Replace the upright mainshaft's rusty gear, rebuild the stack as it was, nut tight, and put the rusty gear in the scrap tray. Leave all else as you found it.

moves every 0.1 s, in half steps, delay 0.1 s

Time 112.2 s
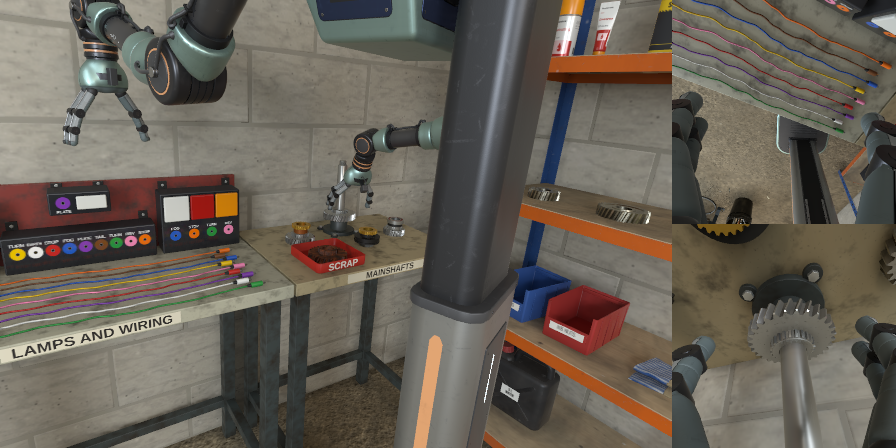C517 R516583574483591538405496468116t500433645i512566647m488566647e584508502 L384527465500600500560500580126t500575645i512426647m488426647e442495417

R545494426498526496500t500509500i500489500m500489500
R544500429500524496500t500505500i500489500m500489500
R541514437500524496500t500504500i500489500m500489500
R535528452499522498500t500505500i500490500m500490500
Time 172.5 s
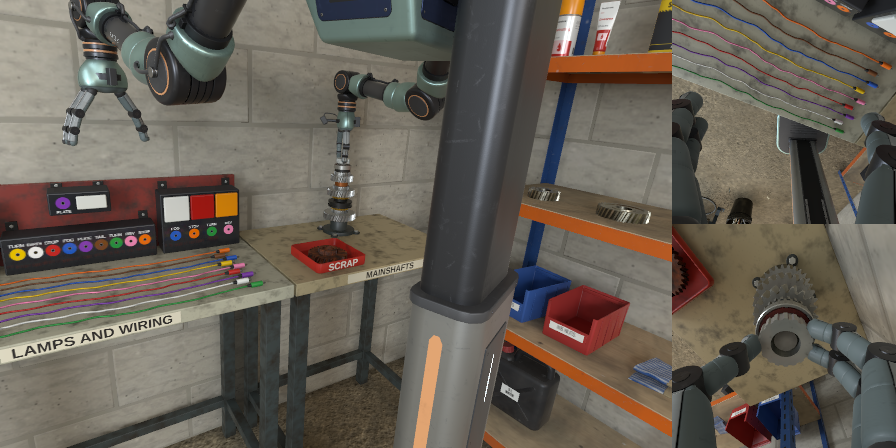C517 R508548588500600500490500599036t500473644i512527646m488526646e560496528 L384527465500600500560500580126t500575645i512426647m488426647e442495417

R502496499500610500500
R502498499500612500500
R502496499500614500500
R502496499500610500500
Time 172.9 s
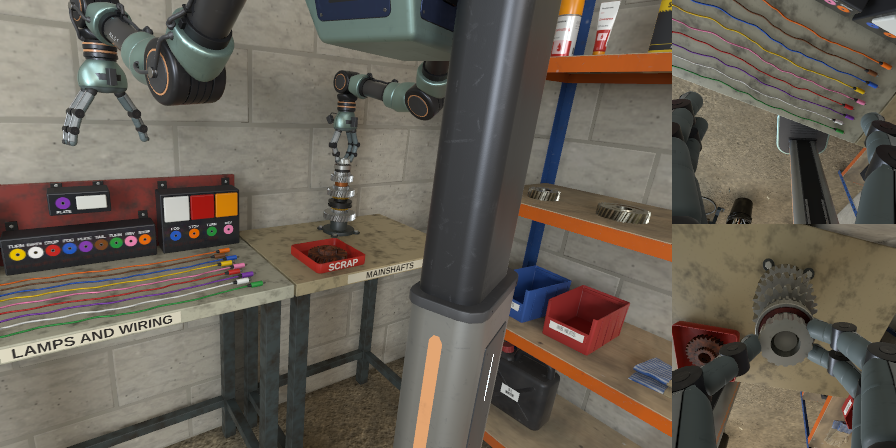C517 R507548588500600500574500567036t500473644i512526646m488526646e560496528 L384527465500600500560500580126t500575645i512426647m488426647e442495417

R502496499500612500500
R502498499500614500500t500518495i500486497m500485496
R504498498500610500500t500506499i500495499m500495499
R504496498500606500500t500499500i500501500m500501500
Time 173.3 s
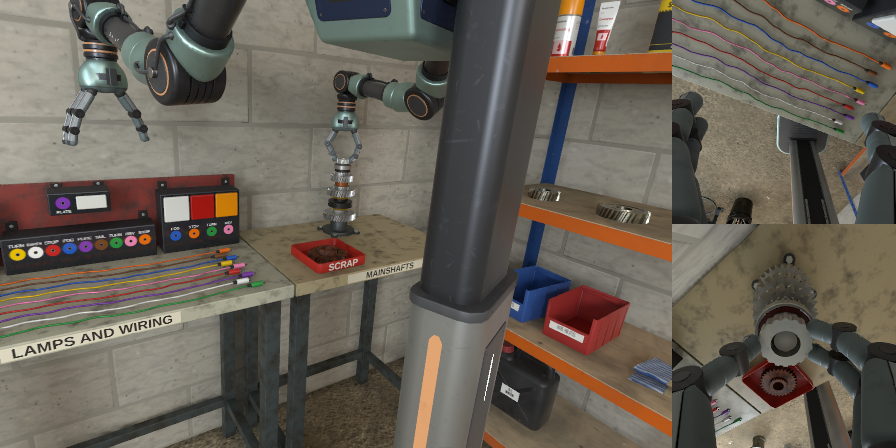C517 R507548588500600500600500490036t500473644i512527646m488526646e560496528 L384527465500600500560500580126t500575645i512426647m488426647e442495417

R501498497500568500500t500498500i500502500m500502500
R501498497500518500500i500503500m500502500
R501498497500456500500
R500496496500412500500i500501500m500501500
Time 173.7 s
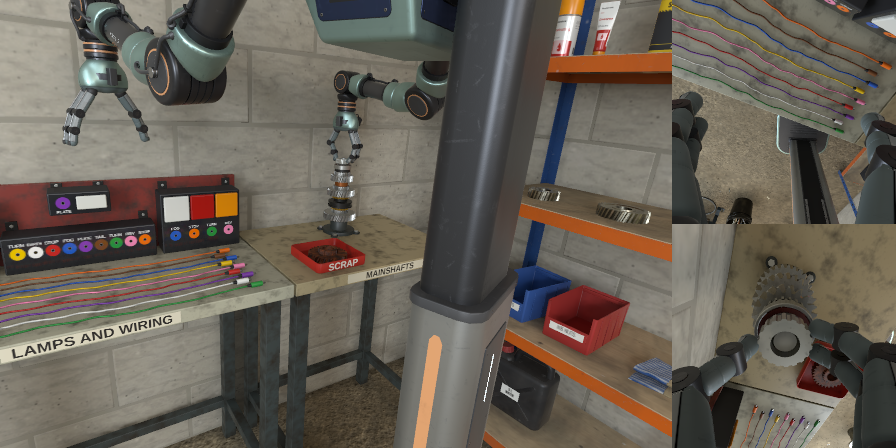C517 R508548588500600499583500445041t500470645i512529646m488529646e560496528 L384527465500600500560500580126t500575645i512426647m488426647e442495417

R500496496500392500500
R502496495500390500500t500500499
R502498495500388500500
R502498495500386500500
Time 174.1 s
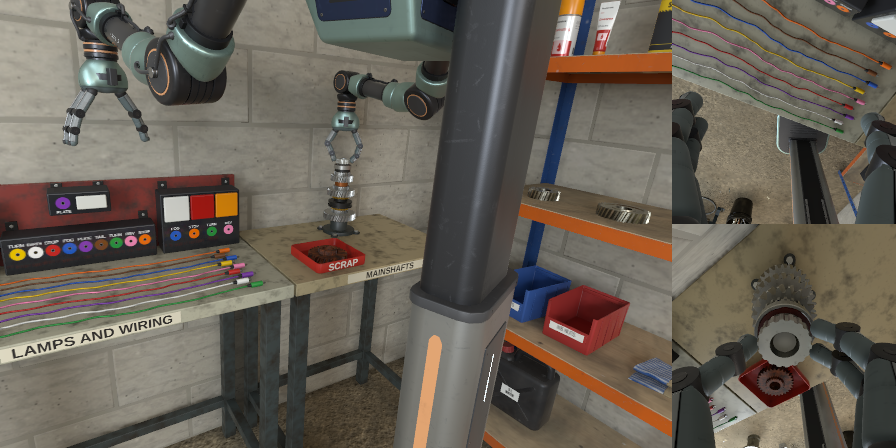C517 R508548588500600499600500504043t500470645i512530646m488529646e559496528 L384527465500600500560500580126t500575645i512426647m488426647e442495417

R503498496501390502500t500501500
R503496496501388502500
R503496496500386500500
R501496497500386500500
